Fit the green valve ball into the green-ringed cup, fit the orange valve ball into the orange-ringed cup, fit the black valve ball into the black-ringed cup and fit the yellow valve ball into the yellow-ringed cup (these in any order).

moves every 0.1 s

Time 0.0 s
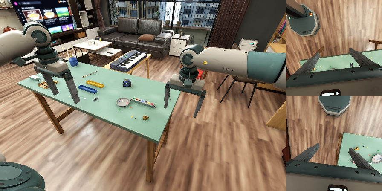C537 R544612362500600500410500544128e602537299 L412595366500600500410500544128e355551308

R500499498 L500499498500500500460
L503502501500500500460
L507507506501499500460
R501499499 L515516515502498499460
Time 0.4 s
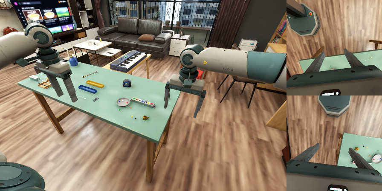C537 R544612362500600500410500544128e602537299 L413596368500600500410500543069e355553310

L523524524503498499460
L530532530503497499468e524545534
L534536534504497499500e528544534
L535538537505496499500e529537532
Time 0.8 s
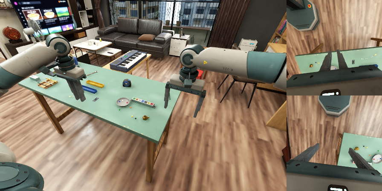C537 R544612362500600500410500544128e602537299 L423608379502600504408500540022e362567319

L536539537505497499500e529532529
L536539538505496499500e529529527
L536538538505497498500
L536539538506496498500
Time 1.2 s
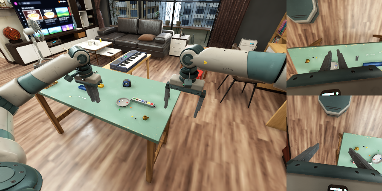C537 R544612362500600500410500544128e602537299 L435622392503600508407500536022e373577329

L535539538506496498500
L535539538505496499500
R500499498 L535539538505497499500
L535539537505497498500
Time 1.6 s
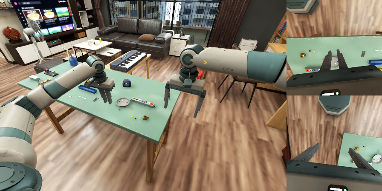C537 R544612362500600500410500544128e601537299 L447636406504599513405500532022e385588337

L533538535506497498500
L528536530505497499500
L522533524505497499500
L515527517
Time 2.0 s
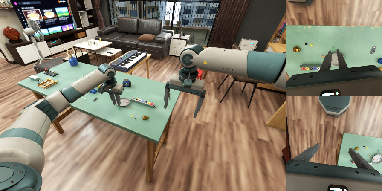C537 R544612361500600500410500544128e601537299 L457648416505598518404500529022e396596341

L509521510503498499500
L505512505
L502505502
hold
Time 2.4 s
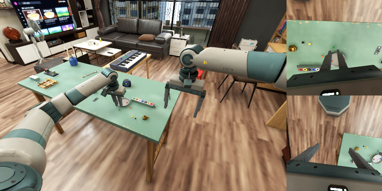C537 R544612361500600500410500544128e601537299 L459653418506598520404500528022e399599342

hold
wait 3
L500498498
L500497497
hold
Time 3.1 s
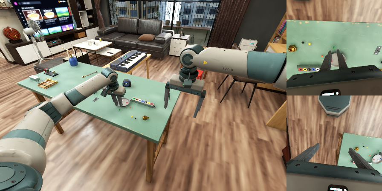C537 R544612362500600500410500544128e601537299 L459653418506598520404500528022e398599341

hold
hold
L501506500
L501513500
L501519500
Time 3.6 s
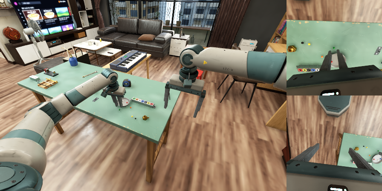C537 R544612362500600500410500544128e601537299 L459655418506598520404500528022e399600341

L500518500
L500514499501500500500
L500510499
hold
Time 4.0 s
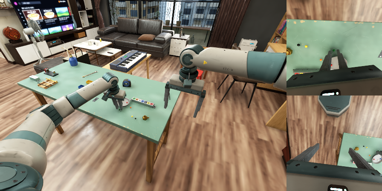C537 R544612362500600500410500544128e601537299 L459661418506598520404500528022e399602340

L501502499
hold
L501499499500500500484
hold
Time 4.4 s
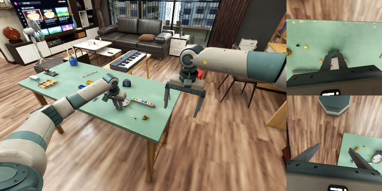C537 R544612362500600500410500544128e601537299 L459662418506598520404500528022e399602340

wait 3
L500498498500500500497
L500498498500500500497
L500498499500500500497
L500499499500500500497
hold
hold
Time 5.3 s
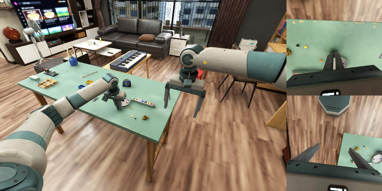C537 R544612362500600500410500544128e601537299 L459662418506598520404500528009e399602340

hold
L501491499
L502482501
L509472508
L518468517
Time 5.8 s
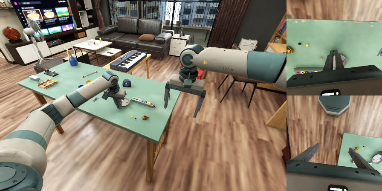C537 R544612362500600500410500544128e601537299 L459657419506598520404500528009e400601341

L531475529
L539485538
L542495541
L541498540501500501500
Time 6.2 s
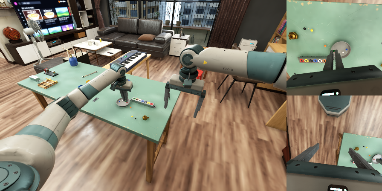C537 R544612362500600500410500544128e601537299 L471651431506598519404501528009e417598350

L535500535
L529501529
L521503521
L514503513
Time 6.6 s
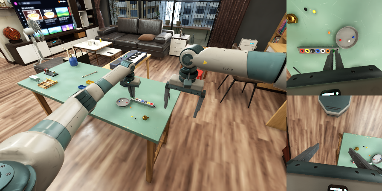C537 R543612361500600500410500544128e601537299 L482652442506598519404500528009e434594356

L507503506
hold
hold
hold
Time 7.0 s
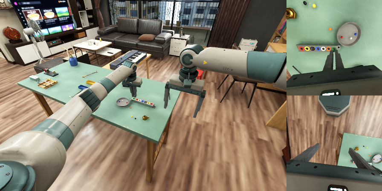C537 R543612361500600500410500544128e601537299 L483653444505598520404500528009e437593356

hold
L500501499
L500504499
L500506499
L501506498
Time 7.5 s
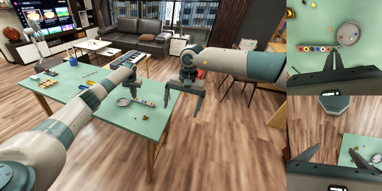C537 R543612361500600500410500544128e601537299 L483655444505598520404500528009e437594356

L501505498
L501503498500500500505
hold
hold
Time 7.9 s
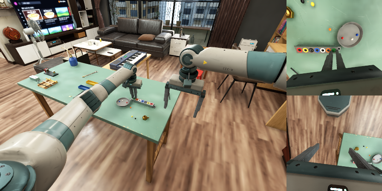C537 R543612361500600500410500544128e601537299 L483657444505598520404500528014e438595356

hold
hold
hold
hold
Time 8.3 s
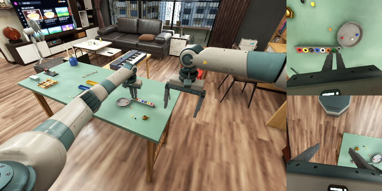C537 R543612361500600500410500544128e601537299 L483656444505598520404500528014e438595356

hold
hold
L500493497500501500500
L499487494500502500509
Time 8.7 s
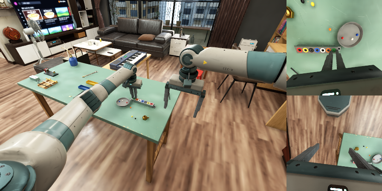C537 R543612361500600500410500544128e601537299 L483656444506598520404500528014e438594356

L496483484500505500500e482499498
L493484472500507500500e469504494
L491490462500508500500e461509489
L490496458500509500500
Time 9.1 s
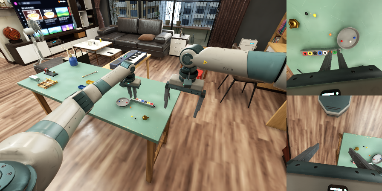C537 R543612361500600500410500544128e601536299 L481651437507598520406499534023e428595354

L491500461500508500500
L493503467499507500500
L496505476499505499500
L497505483
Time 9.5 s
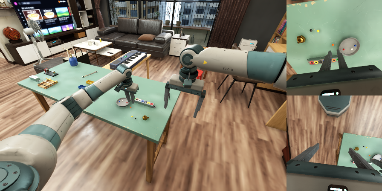C537 R544612362500600500410500544128e601537299 L479652426508598520409499542023e417599350

L499503490499502500500
hold
hold
L500498499500500500500
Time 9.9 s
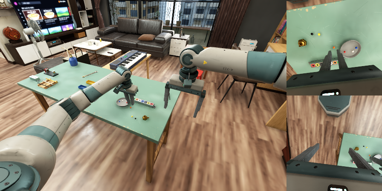C537 R544612362500600500410500544128e601537299 L479653424509598519410500544023e415600349

hold
L500499499
L500505499
L500512499
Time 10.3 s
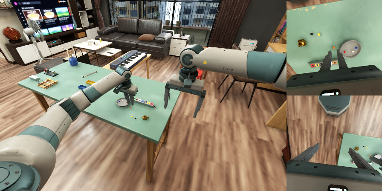C537 R544612361500600500410500544128e601537299 L478654424509598519410500544023e415600349

L500517499
L501517499
L500514498
L501510498
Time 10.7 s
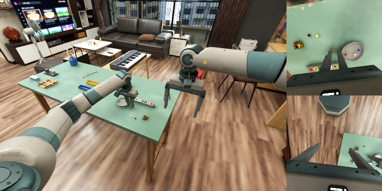C537 R544612361500600500410500544128e601537299 L478660424509598519410500544023e416602348

hold
hold
L500499499
L500499499500500500484
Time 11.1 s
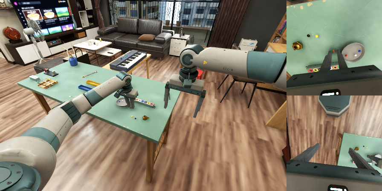C537 R544612361500600500410500544128e601537299 L478661424509598519410500544023e416603347

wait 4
L500498498500500500497
L500498498500500500497
L500499498500500500497
L500499499500500500497
hold
L501497499
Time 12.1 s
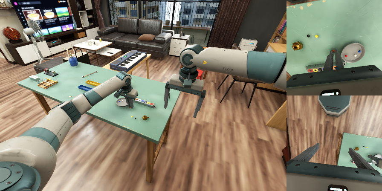C537 R544612362500600500410500544128e601537299 L478662424509598518410500544009e416603347

L501492499501498500500
L501484500501496500500
L504474507500492500500
L510469516500490500500
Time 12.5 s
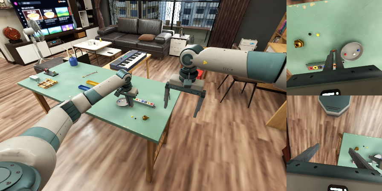C537 R544612361500600500410500544128e601537299 L479657424508598519408500540009e416602348

L517475526500488500500
L521485534500487500500
L521495533500488500500
L518500529501490500500
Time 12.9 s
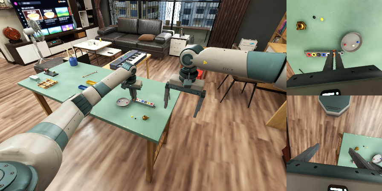C537 R544612362500600500410500544128e601537299 L485651435506598519403501526009e430597354

L513503521501493501500
L508503514501495500500
L504502506
hold
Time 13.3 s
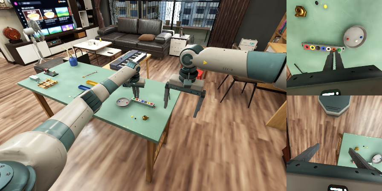C537 R543612361500600500410500544128e601537299 L488653441504598520402501519009e439595356

hold
hold
hold
L501502499
L501504499
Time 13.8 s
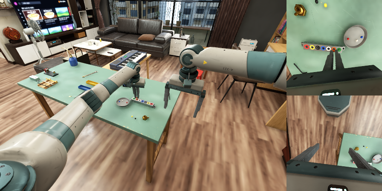C537 R543612361500600500410500544128e601537299 L488654441505598520402501519009e439595356

L501506499
L501506499
L500505498
L500504498500500501505
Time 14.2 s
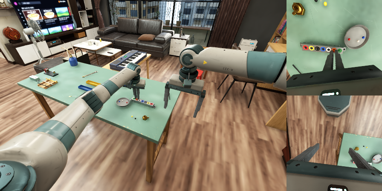C537 R543612361500600500410500544128e601537299 L489656441504598520402501519009e440596356

hold
hold
hold
hold
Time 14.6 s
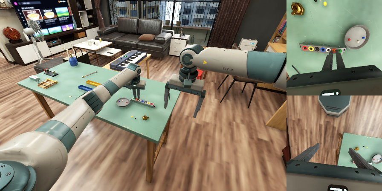C537 R543612361500600500410500544128e601537299 L488657441504598520402500519014e440596356

hold
L500491496
L499485492501500500509
L496482477
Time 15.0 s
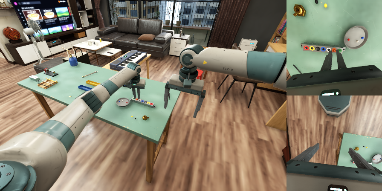C537 R543612361500600500410500544128e601537299 L488654440504598521402500519023e439596355

L494485461e466510491
L491491446e457515486
L490495440
L490499438
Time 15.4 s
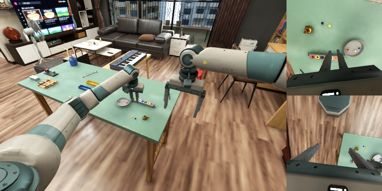C537 R543612361500600500410500544128e601537299 L485651423504597522402499519023e424601351

L491500441
L492502448
L494504456
L496505468
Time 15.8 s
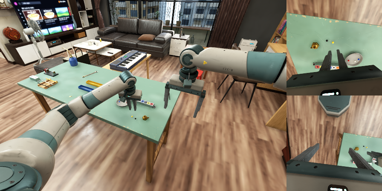C537 R544612362500600500410500544128e601537299 L483652406504597522402499519023e413605345

L497505478
hold
L500501494
hold
hold
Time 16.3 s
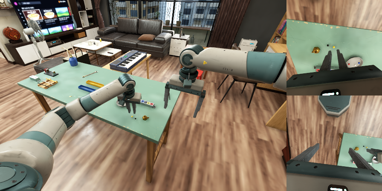C537 R544612362500600500410500544128e601537299 L482653402504598521402500519023e410607343

L500505498
L500512499
L500518498
L500518499
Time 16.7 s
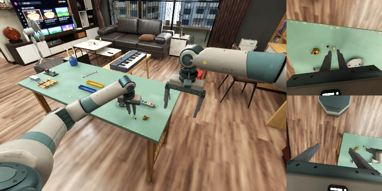C537 R544612362500600500410500544128e601537299 L482657402504598521402500519023e410608342

L500514498500500500500
L500510499
hold
hold
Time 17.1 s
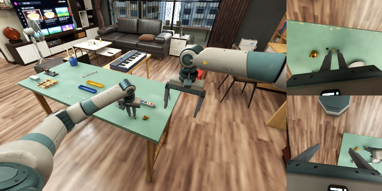C537 R544612362500600500410500544128e601537299 L482662402504598521402500519023e410610341

hold
L501499498500500500484
hold
hold
